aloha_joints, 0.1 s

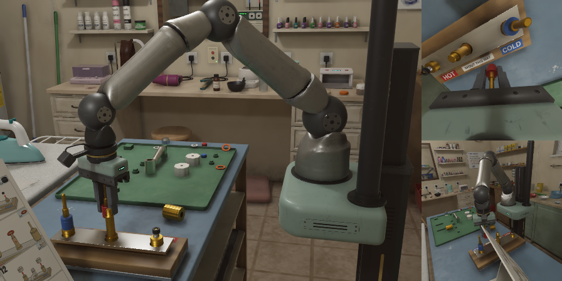R joints -21 42 26 85 -21 57 -18, 503 364 84, 0 0 -100, 94 -33 0, 24. Torso joints 525. Base. Camera 48 1176 538, 24 -92 -32, -97 -24 -3
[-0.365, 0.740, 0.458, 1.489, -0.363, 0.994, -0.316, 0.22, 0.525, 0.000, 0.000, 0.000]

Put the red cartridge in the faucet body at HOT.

[-0.421, 0.669, 0.476, 1.575, -0.347, 0.984, -0.245, 0.13, 0.525, 0.000, 0.000, 0.000]
